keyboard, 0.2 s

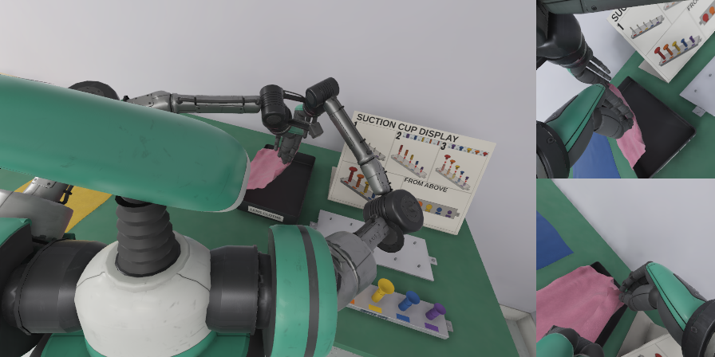R 145 442 714, 0 100 1, -2 -1 100, 0, tips 15 44 124, 21 57 125, 4 52 126, -12 49 122, -28 52 109. L 107 439 583, 0 100 0, -55 0 -83, 0, tips 14 -35 123, 20 -48 125, 4 -43 124, -12 -47 122, -28 -48 109. Base. Camera 619, 8 67 74, 99 -11 0

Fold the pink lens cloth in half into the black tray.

R> d16 f6 s4 L> d16 f6 s5
